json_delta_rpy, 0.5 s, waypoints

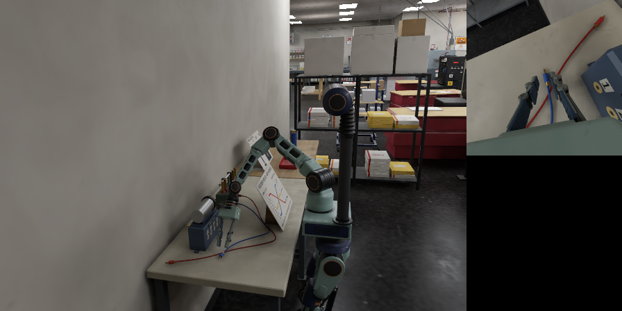R 479 215 926, 7 60 -80, 99 -12 0, 30. Base. Camera -41 1718 1819, 28 -92 -27, -96 -28 -4

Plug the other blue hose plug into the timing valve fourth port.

{"arm": {"position": {"x": -1.3, "y": 10.3, "z": -42.7}, "rotation": {"roll": -0.3, "pitch": -0.1, "yaw": -0.9}}}
